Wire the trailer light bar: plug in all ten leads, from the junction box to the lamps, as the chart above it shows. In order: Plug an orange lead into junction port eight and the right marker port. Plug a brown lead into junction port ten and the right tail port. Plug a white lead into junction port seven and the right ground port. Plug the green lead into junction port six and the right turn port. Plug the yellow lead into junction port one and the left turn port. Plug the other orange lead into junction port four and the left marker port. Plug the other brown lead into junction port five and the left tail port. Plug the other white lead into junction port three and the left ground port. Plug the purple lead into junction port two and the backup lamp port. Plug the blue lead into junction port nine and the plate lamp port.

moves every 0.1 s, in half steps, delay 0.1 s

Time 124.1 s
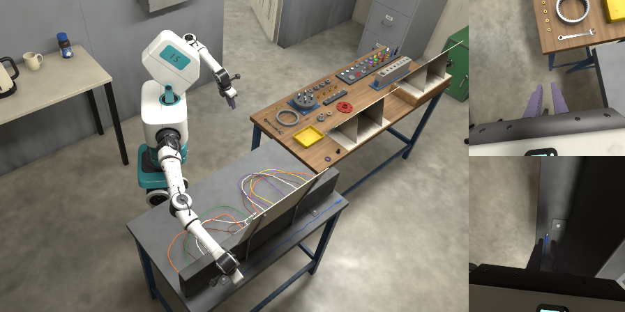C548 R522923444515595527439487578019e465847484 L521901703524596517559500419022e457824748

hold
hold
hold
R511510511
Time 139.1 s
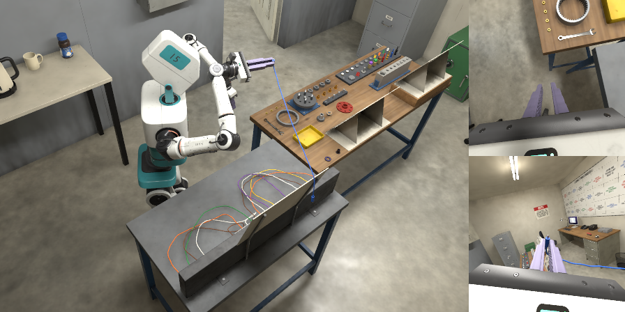C548 R559768621594504534529541414010e511806537 L521901703524596517559500419022e458824748

R486586470491506525500e504518484
R484596468491508527500e506520487
R484600466490508529500e502516484
R484600464492510531500e491504475
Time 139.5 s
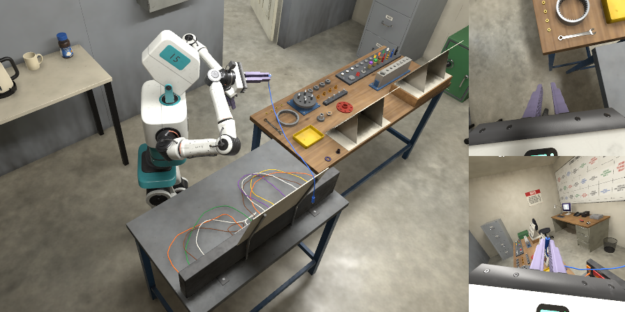C548 R556787615593523529518539410010e512810532 L521901703524596517559500419022e458824748

R482600464492510531500e482492467
R482598464492512531500e476484465
R483598462494512531500e476486467
R483598462494512531500e478490469
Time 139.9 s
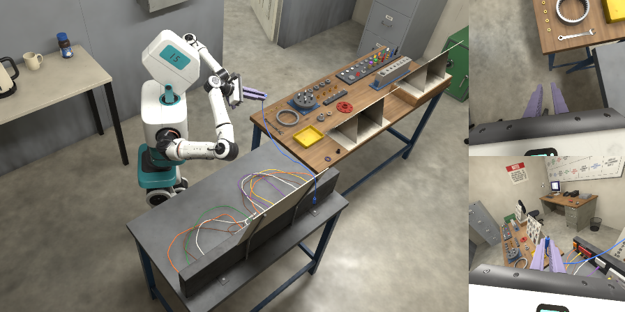C548 R553810606587545519502536407010e507808525 L521901703524596517559500419022e458824748

R483600462494514531500e485498478
R481598461496516532500e488502480
R481596461496516530500e494508483
R483592462496516530500e502518488
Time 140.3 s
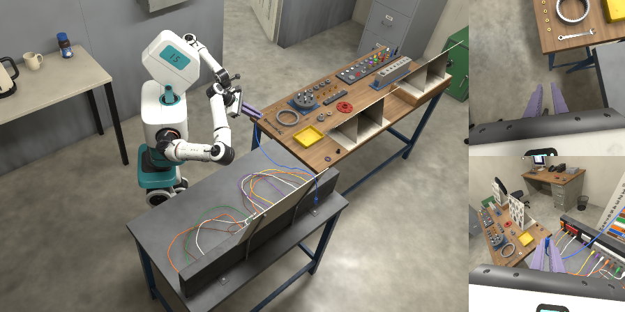C548 R549831598576565508483531406010e505809520 L521901703524596517559500419022e458824748

R482590464496516530500e505522491
R484580468497514526500e498512488
R485568472497514522500e493502489
R489554478498512518500
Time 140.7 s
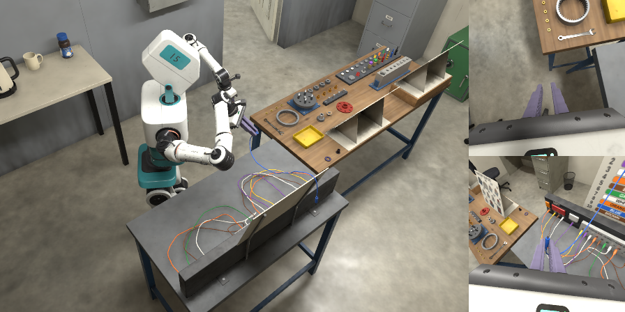C548 R545851590561579498467523409010e504812517 L521901703524596517559500419022e458824748

R492540483498508514500
R495522489
R499508496500502502500
hold
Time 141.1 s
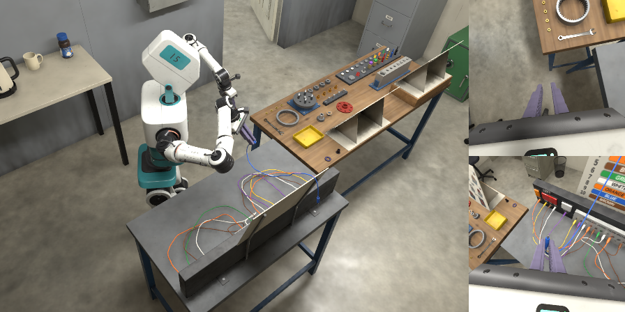C548 R543858587554584495461520410010e505814517 L521901703524596517559500419022e458824748

hold
hold
hold
hold
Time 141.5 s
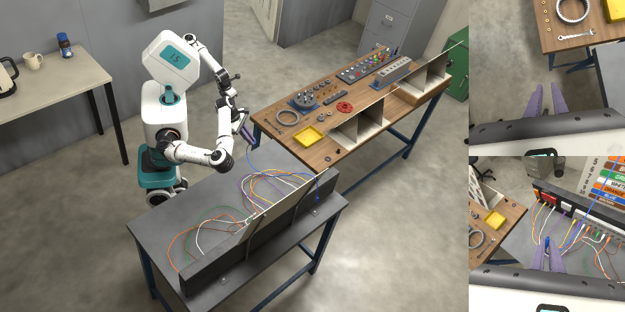C548 R543858587554584494460520410010e505814517 L521901703524596517559500419022e458824748

hold
hold
hold
hold
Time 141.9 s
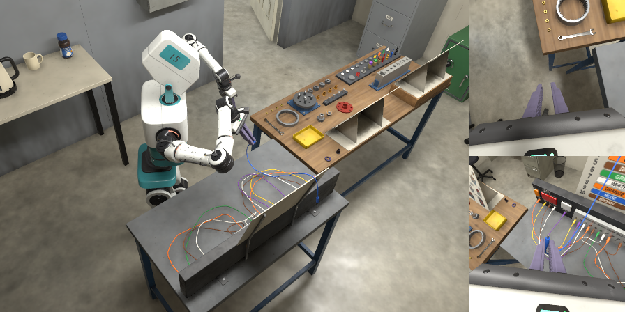C548 R543858587554584494460520410010e505814517 L521901703524596517559500419022e458824748

hold
hold
hold
hold
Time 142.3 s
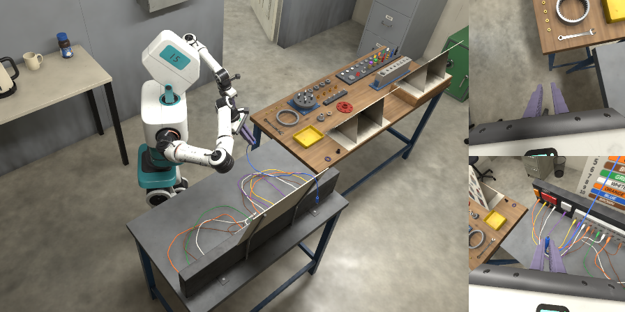C548 R543858587554584494460520410010e505814517 L521901703524596517559500419022e458824748

hold
hold
hold
hold
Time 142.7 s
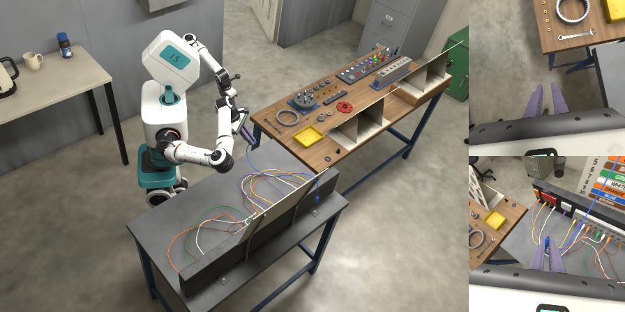C548 R543858587554584494460520410010e505814517 L521901703524596517559500419022e458824748

hold
hold
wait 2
E495498
E477490
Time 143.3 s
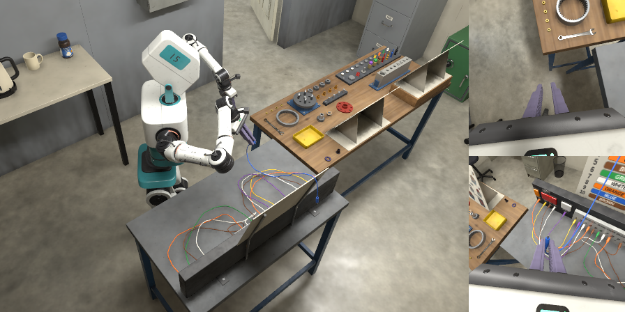C548 R543858587554584494460520410010e505814517 L521901703524596517559500419022e458824748

E447477
E413462
E385449
E367441
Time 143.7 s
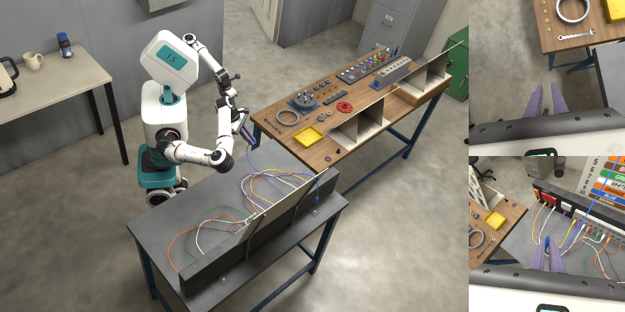C548 R543858587554584494460520410010e505814517 L521901703524596517559500419022e458824748

E363439
E372443
E394452
E426467
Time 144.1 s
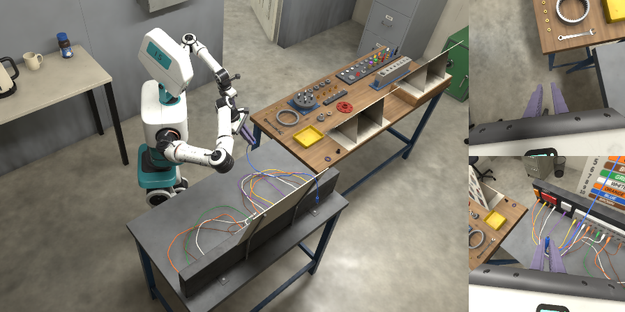C548 R543858587554584494460520410010e505814517 L521901703524596517559500419022e458824748

hold
hold
hold
hold
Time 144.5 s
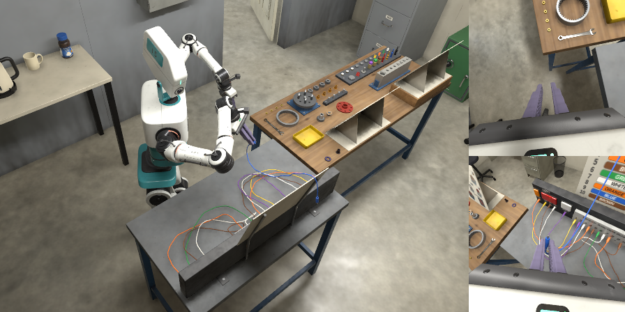C548 R543858587554584494460520410010e505814517 L521901703524596517559500419022e458824748

hold
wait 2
R500476503501498493500
R502448507502494484500
R502428507502492478500
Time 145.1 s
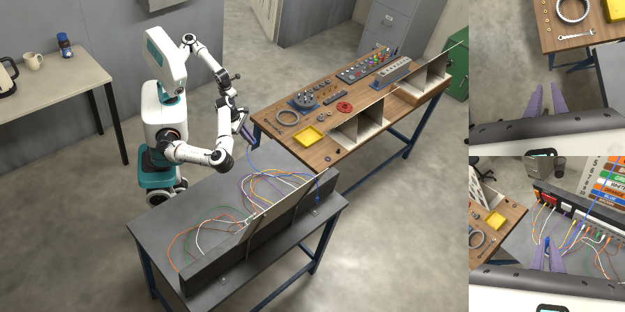C548 R544854587558582495462521410010e504812516 L521901703524596517559500419022e458824748

R505416507503492474500
R508402506502492471500
R508394506502492468500e475466496
R508390503500492467500
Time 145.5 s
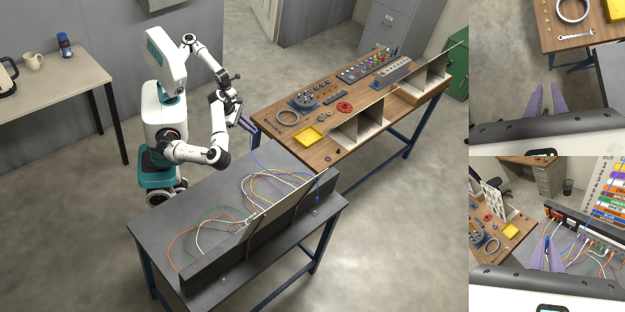C548 R545834589573568501473530408010e499806515 L521901703524596517559500419022e458824748

R507390501502494466500
R510390497503494467500
R511390493502494468500
R511390489503496470500
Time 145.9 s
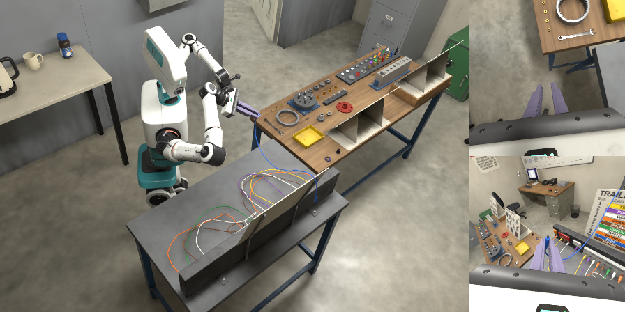C548 R547810589587548506486536408010e494801514 L521901703524596517559500419022e458824748

R511390486505498468500e476486489
R512390481503500470500e477486490
R514392476503502470500e482490491
R516396470505504471500
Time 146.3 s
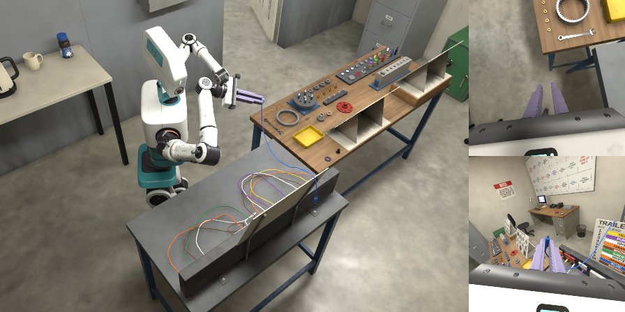C548 R549785585596527508496541409010e490798511 L521901703524595517559500419022e458824748

R517398465507504472500
R519400459505506474500
R520402452505508474500
R523408445506508477500
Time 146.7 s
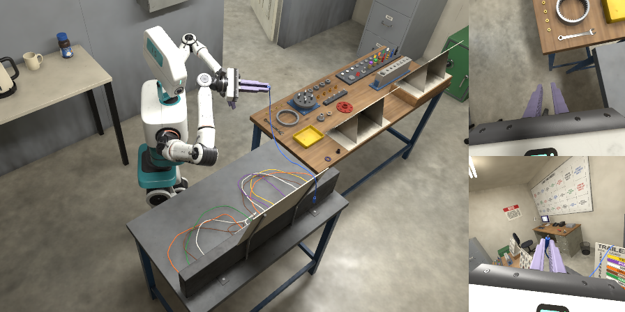C548 R553763577600507505501545411010e488798510 L521901703524596517559500419022e458824748

R525414439506510477500
R528420433506510479500
R531428428506510482500
R532436421506512482500
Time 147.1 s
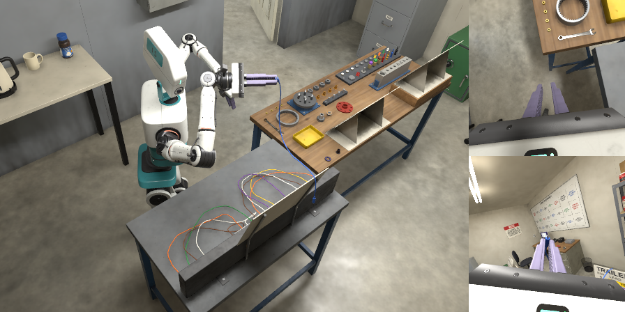C548 R559744563600491498502548413010e486799507 L521901703524596517559500419022e458824748

R534446415507514485500
R536456409507514488500e491508488
R537464407507514491500
R537472404508514493500
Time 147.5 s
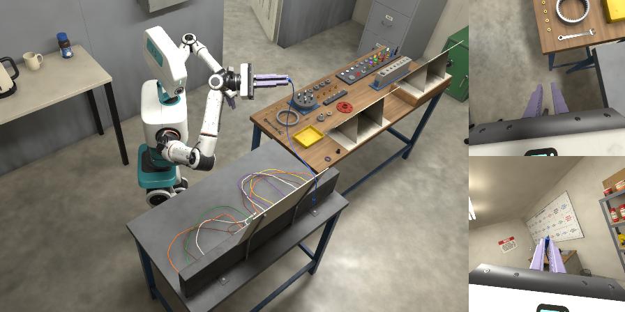C548 R567732543597482487498553415010e485801505 L521901703524596517559500419022e458824748

R540482404507514495500
R543492404508514496500
R543498404508514499500
R539502408508512499500
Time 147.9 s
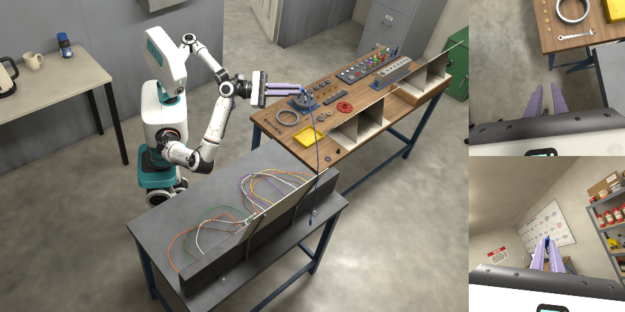C548 R577729522595481475491558419010e486803504 L521901703524595517559500419022e458824748

R537506414508512499500
R535510420507512501500
R533512429506510502500
R529512437504508501500
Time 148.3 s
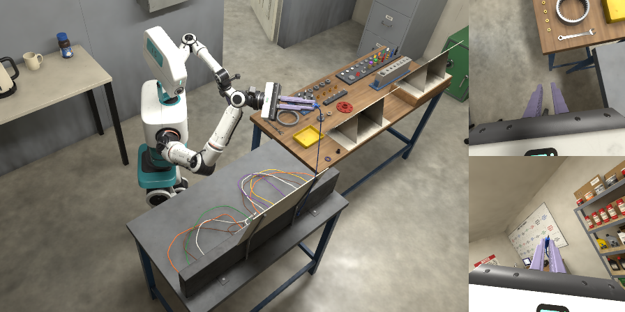C548 R585731503593483466484563424010e487805504 L521901703524595517559500419022e458824748

R526512441504508501500
R524512447506508502500
R519512456504506501500
R516510464503506502500
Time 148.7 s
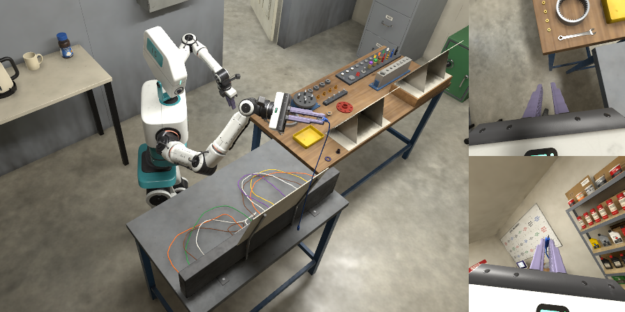C548 R591733490591486460479565427010e489805505 L521901703524595517559500419022e458824748

R515510468503504502500
R512506479503502500500
R508506483503502500500
R503504490
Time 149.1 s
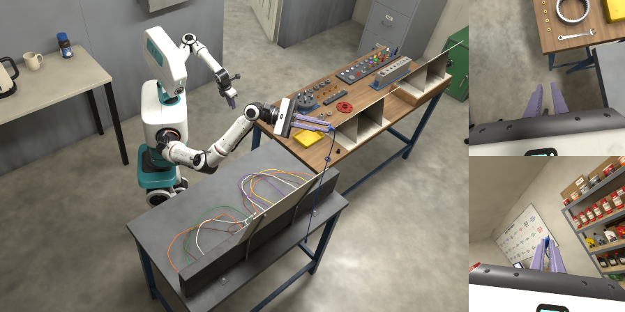C548 R594735484590487458476567429010e490805506 L521901703524596517559500419022e458824748

hold
hold
hold
hold
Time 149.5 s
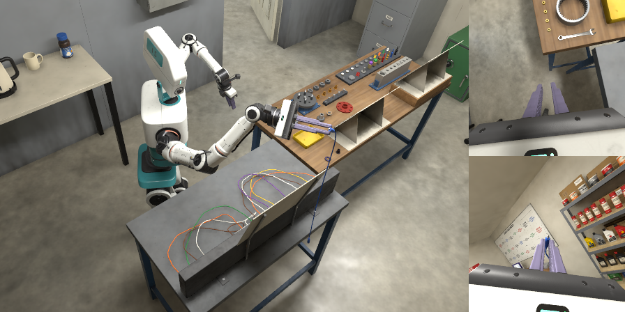C548 R594736483590488457476567430010e490805506 L521901703524596517559500419022e458824748

hold
hold
hold
hold
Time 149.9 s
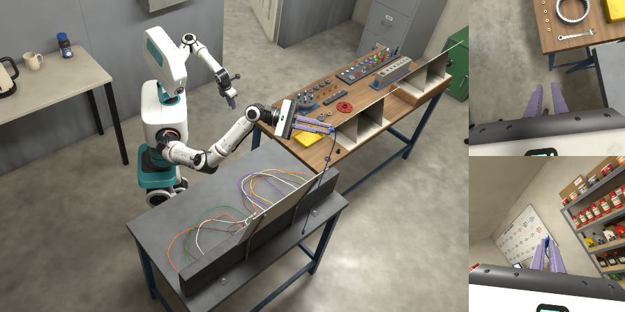C548 R594736483590488457476567430010e490805506 L521901703524596517559500419022e458824748

hold
hold
hold
hold
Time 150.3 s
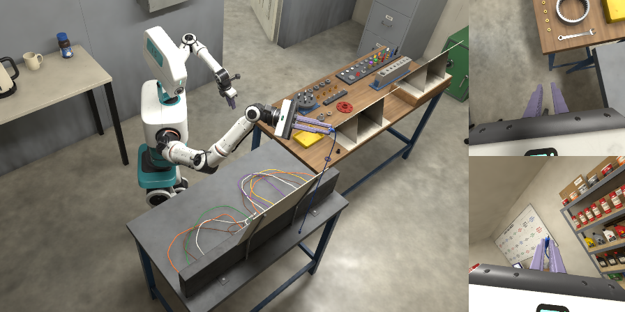C548 R594736483590488457476567430010e490805506 L521901703524596517559500419022e458824748

hold
hold
hold
hold
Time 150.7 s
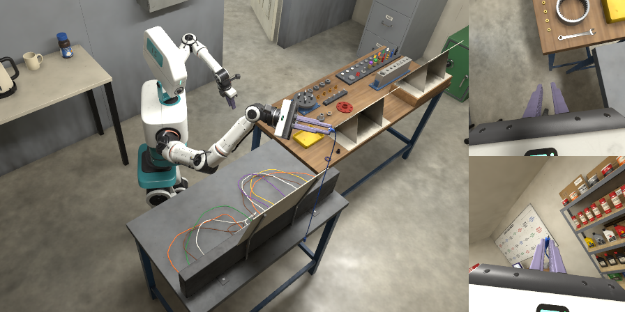C548 R594736483590488457476567430010e490805506 L521901703524596517559500419022e458824748

hold
hold
hold
hold
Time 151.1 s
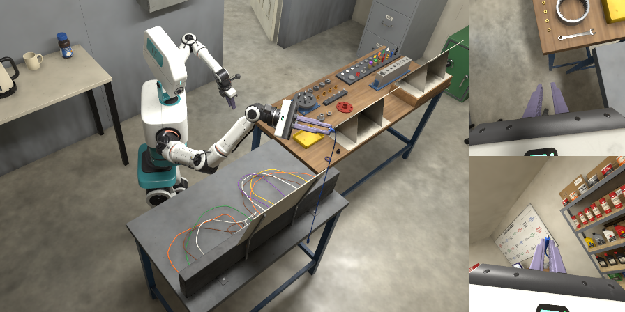C548 R594736483590488457476567430010e490805506 L521901703524596517559500419022e458824748

hold
hold
hold
hold
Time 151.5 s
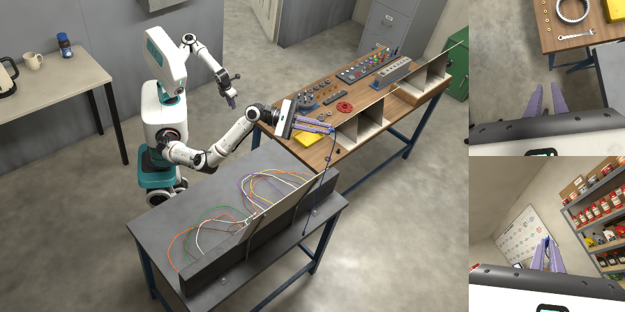C548 R594736483590488457476567430010e490805506 L521901703524596517559500419022e458824748

hold
hold
hold
hold
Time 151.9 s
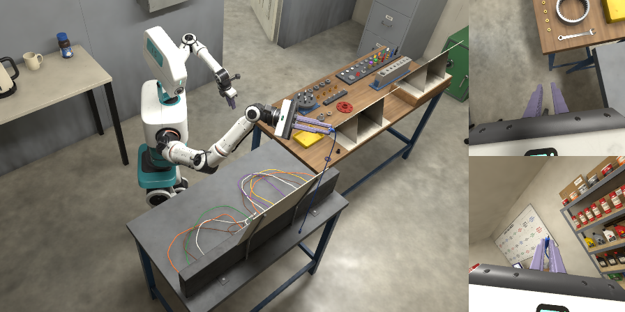C548 R594736483590488457476567430010e490805506 L521901703524596517559500419022e458824748

hold
hold
hold
hold
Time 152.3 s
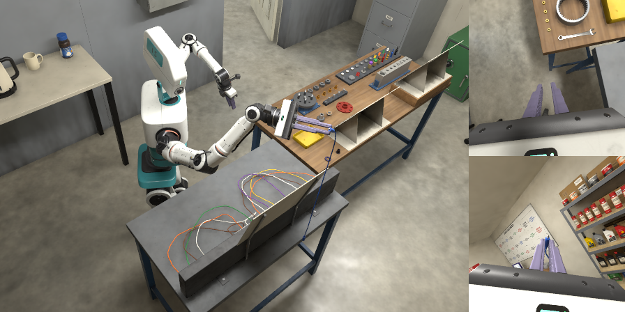C548 R594736483590488457476567430010e490805506 L521901703524596517559500419022e458824748

hold
hold
hold
hold
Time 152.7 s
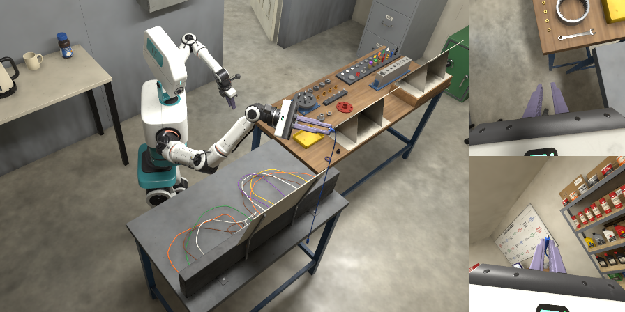C548 R594736483590488457476567430010e490805506 L521901703524596517559500419022e458824748

hold
hold
hold
hold
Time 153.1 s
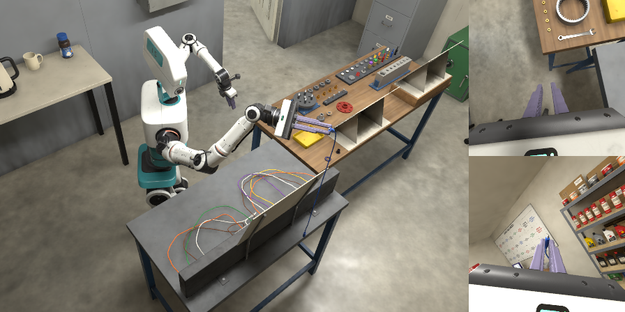C548 R594736483590488457476567430010e490805506 L521901703524596517559500419022e458824748

hold
hold
hold
hold
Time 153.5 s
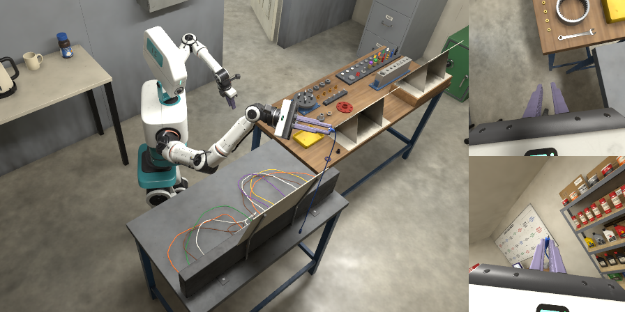C548 R594736483590488457476567430010e490805506 L521901703524596517559500419022e458824748

hold
hold
hold
hold
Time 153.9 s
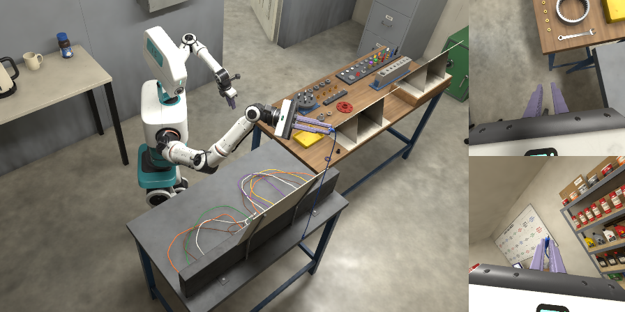C548 R594736483590488457476567430010e490805506 L521901703524596517559500419022e458824748

hold
hold
hold
hold
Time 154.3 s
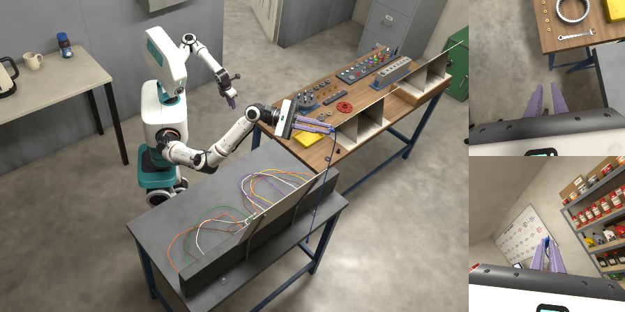C548 R594736483590488457476567430010e490805506 L521901703524596517559500419022e458824748

hold
hold
hold
hold
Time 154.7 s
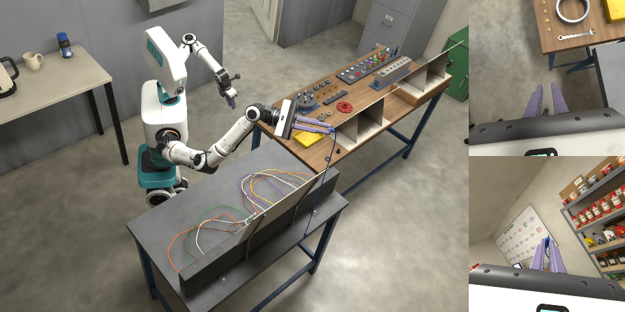C548 R594736483590488457476567430010e490805506 L521901703524596517559500419022e458824748

hold
hold
hold
hold
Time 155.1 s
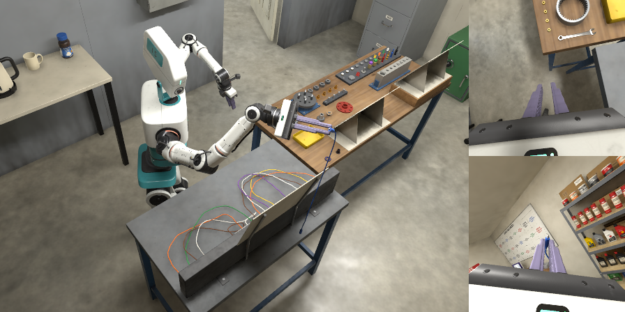C548 R594736483590488457476567430010e490805506 L521901703524596517559500419022e458824748

hold
hold
hold
hold
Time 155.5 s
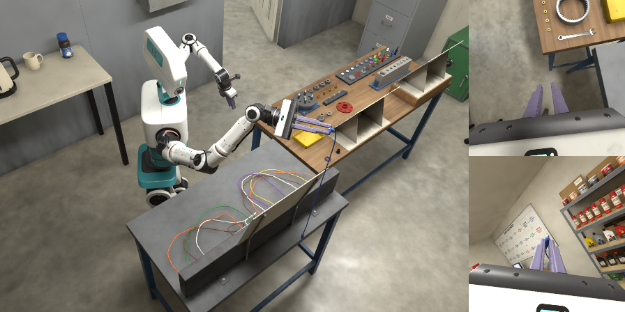C548 R594736483590488457476567430010e490805506 L521901703524596517559500419022e458824748

hold
hold
hold
hold
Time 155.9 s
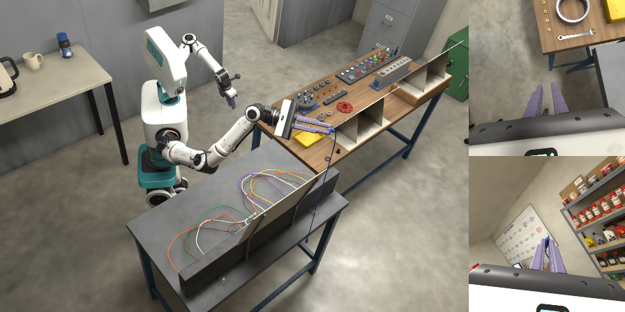C548 R594736483590488457476567430010e490805506 L521901703524596517559500419022e458824748

hold
hold
hold
hold
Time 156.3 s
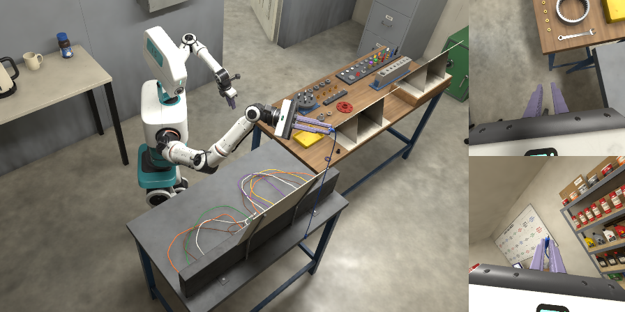C548 R594736483590488457476567430010e490805506 L521901703524596517559500419022e458824748

hold
hold
hold
hold
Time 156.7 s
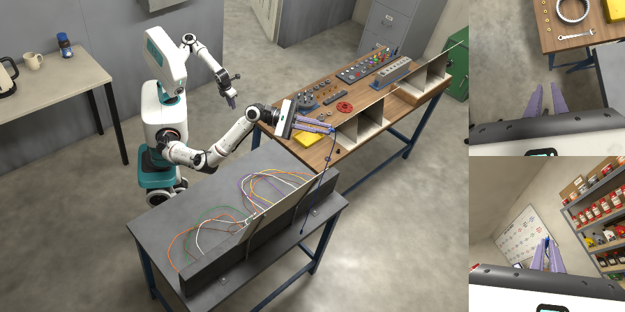C548 R594736483590488457476567430010e490805506 L521901703524596517559500419022e458824748

hold
hold
hold
hold
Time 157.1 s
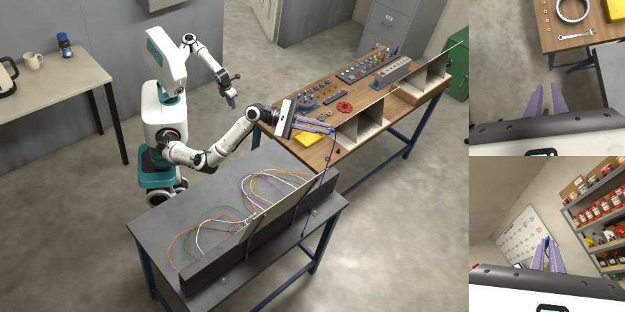C548 R594736483590488457476567430010e490805506 L521901703524596517559500419022e458824748

hold
hold
hold
hold
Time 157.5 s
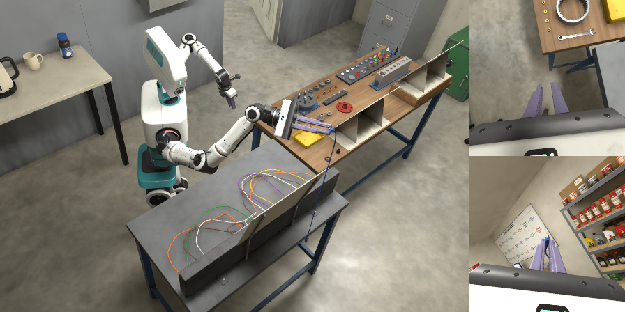C548 R594736483590488457476567430010e490805506 L521901703524596517559500419022e458824748

hold
hold
R495496493498502499500
R490494487
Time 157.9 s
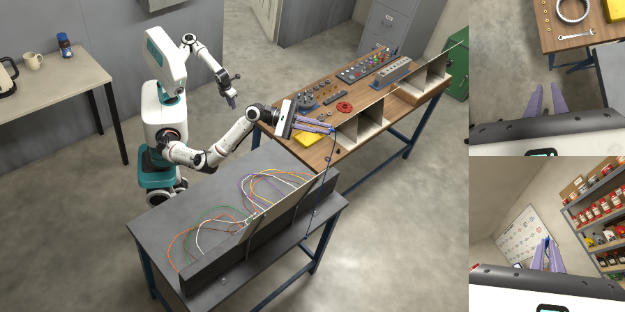C548 R594735483590488457476567430010e490805506 L521901703524596517559500419022e458824748

R485494483500502497500
R481492482
R476490479500502497500
R471490472499504494500
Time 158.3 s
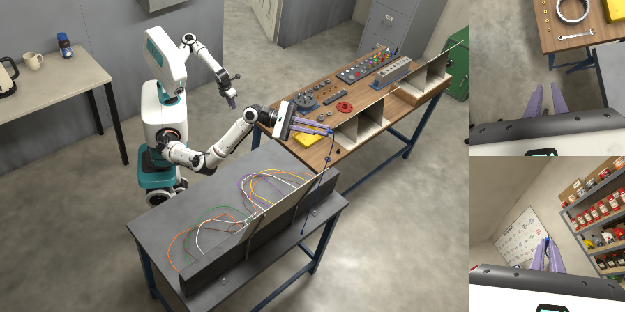C548 R590734479589486456476567430010e488805504 L521901703524596517559500419022e458824748

R468488467499504494500
R464486464499504494500
R458484462499504492500
R454482459499504492500
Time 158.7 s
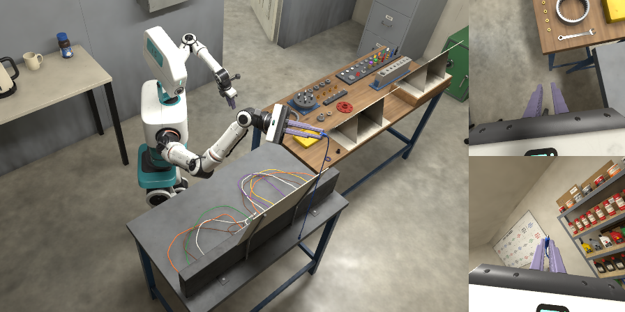C548 R583731472587482453476568430010e484808500 L521901703524596517559500419022e458824748

R447480454499506492500
R443480450499506492500
R438480449497506490500
R432478444497506490500
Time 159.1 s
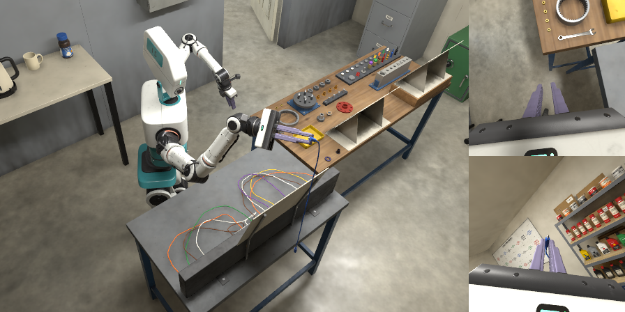C548 R571727461583476450478568430010e479810496 L521901703524596517559500419022e458824748

R426476439499508489500e468510480
R420474440497508488500
R416474442497508488500
R416476442498508486500
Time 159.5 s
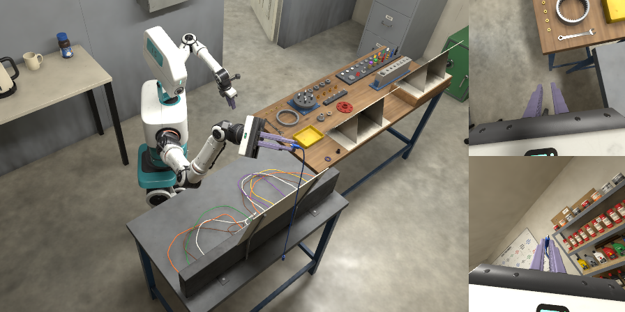C548 R554722448578468446480569430010e472813491 L521901703524596517559500419022e458824748

R416476442498508486500
R415476443497508488500
R417478447496508489500
R423480452496508489500
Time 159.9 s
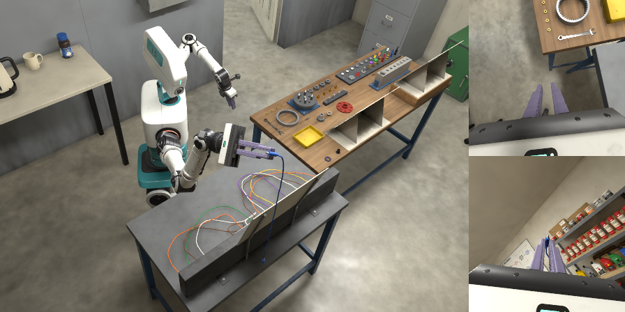C548 R535716435571460443483569430010e468815489 L521901703524596517559500419022e458824748

R428482456497506488500
R431482461497506488500
R436482465497506490500
R441486469498504493500
